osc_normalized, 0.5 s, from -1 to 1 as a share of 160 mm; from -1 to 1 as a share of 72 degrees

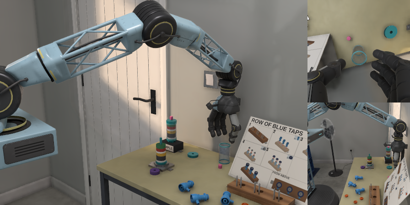R 921 -102 859, 0 3 -100, 21 98 3, 64, tips 0 -44 176, 30 42 178, 0 43 178, -30 42 178. Camera -224 -1079 1387, 60 76 -25, 78 -62 -2

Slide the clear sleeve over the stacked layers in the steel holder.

[0.006, -0.002, -0.011, 0.000, 0.000, 0.000, 0.15, 0.000, 0.000, 0.000, 0.000, 0.000, 0.000, 0.000, 0.000, 0.000, 0.000, 0.000, 0.000]
